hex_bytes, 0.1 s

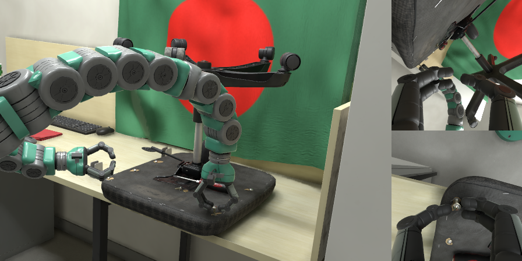R 91 513 1114, 0 100 0, -96 0 28, 15, tips 0 -17 130, 12 15 131, -12 15 130. L -223 439 1271, 98 -1 22, -16 -70 70, 11, tips 0 15 130, 12 -13 131, -12 -14 131. Camera 591, 2 25 97, 100 -7 0

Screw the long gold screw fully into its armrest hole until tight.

8018068018197F95CBE898008157FD8007DB7FF8007E380E800800800800800800E9E800800800800800800800800800
